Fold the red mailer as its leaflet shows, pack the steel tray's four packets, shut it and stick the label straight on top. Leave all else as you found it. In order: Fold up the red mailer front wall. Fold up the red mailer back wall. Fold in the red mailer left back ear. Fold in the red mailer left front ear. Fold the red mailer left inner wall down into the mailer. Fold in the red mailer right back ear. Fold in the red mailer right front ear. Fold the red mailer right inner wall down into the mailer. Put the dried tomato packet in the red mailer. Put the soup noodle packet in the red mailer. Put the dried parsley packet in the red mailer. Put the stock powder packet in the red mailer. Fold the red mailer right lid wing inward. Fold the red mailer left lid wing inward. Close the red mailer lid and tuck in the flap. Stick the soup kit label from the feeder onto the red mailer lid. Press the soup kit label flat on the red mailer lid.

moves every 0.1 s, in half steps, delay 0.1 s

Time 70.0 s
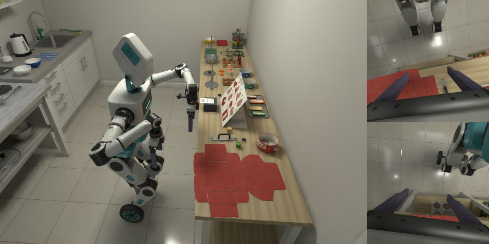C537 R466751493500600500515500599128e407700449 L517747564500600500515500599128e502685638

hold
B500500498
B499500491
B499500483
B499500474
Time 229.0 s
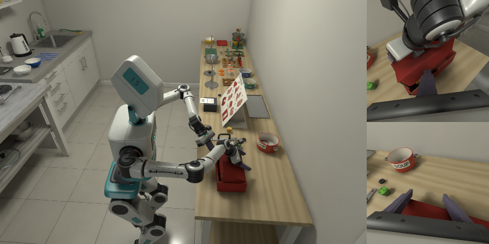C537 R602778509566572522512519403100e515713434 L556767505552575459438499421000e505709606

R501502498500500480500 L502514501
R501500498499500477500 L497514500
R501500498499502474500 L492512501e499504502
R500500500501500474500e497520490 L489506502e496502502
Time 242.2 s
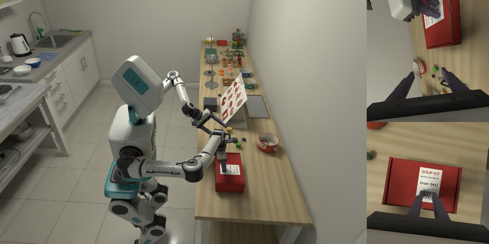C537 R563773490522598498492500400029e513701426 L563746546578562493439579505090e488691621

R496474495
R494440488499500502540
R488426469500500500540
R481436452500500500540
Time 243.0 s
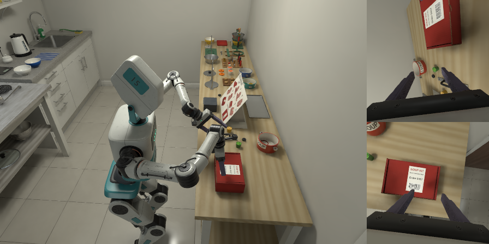C537 R556752472521598498492500400089e504692408 L563746546578562494438579505090e488691621

R483474458
R495494486
R501500498
R500502500500500500500
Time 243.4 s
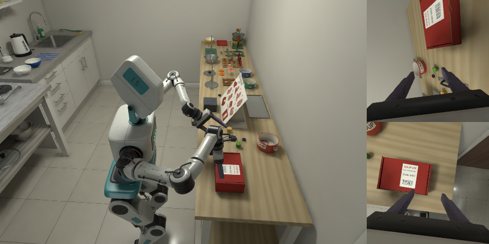C537 R554748466521598498492500400089e501691403 L563747546578562494438579505090e488691621

R500500500
hold
hold
hold
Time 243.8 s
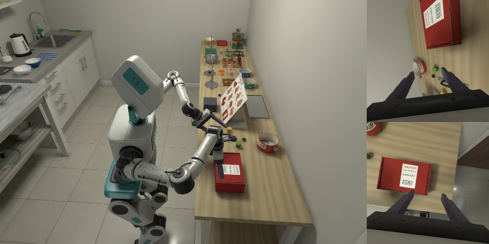C537 R554748466521598498492500400089e501691403 L563746546578562494438579505090e488691621

hold
hold
hold
hold
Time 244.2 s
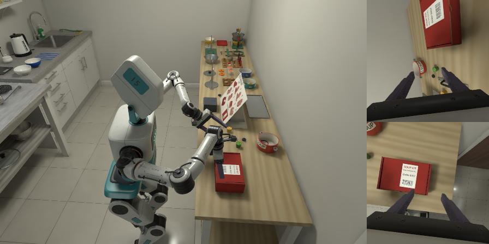C537 R554748466521598498492500400089e501691403 L563746546578562494438579505090e488691621

hold
hold
hold
hold
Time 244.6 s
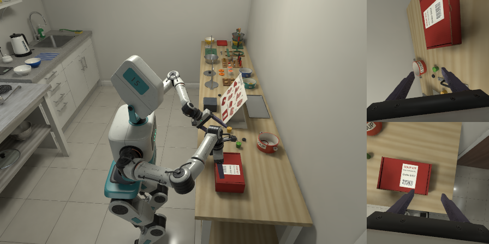C537 R554748466521598498492500400089e501691403 L563746546578562494438579505090e488691621

done
